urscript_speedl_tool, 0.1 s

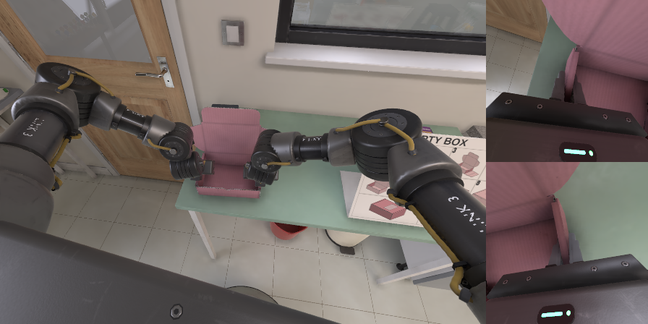R 61 652 435, 3 87 49, 100 0 -7, 9. L -148 644 463, 4 82 56, 100 0 -6, 10. Base. Camera 1534, 0 80 60, 100 0 0

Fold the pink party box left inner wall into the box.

speedl(in_tool([0.000, 0.000, 0.000, 0.00, 0.00, 0.00]), a=5) # right
rq_move(255) # right
speedl(in_tool([-0.014, 0.003, 0.021, 0.00, 0.00, 0.00]), a=5) # left
rq_move(239) # left
set_base([0.000, 0.000, 0.00])
